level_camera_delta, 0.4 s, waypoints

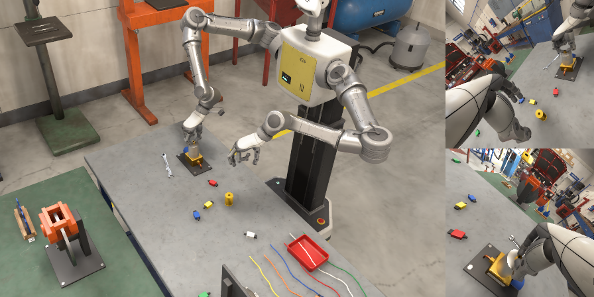R -100 1178 1483, 0 100 1, -77 1 -64, 0, tips 18 39 122, 19 62 123, 7 49 67, -11 46 61. L 115 1065 1228, 0 100 0, 100 0 8, 65, tips 12 -10 134, 26 -91 135, 6 -91 135, -11 -43 72. Base. Camera 1299, 2 63 77, 100 -3 0

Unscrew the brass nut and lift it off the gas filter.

R499500499500398500501t503529485i506474483m500500501r500499500 L499500500500500500500t500500500i500500500m500500500r500499499 B500500500
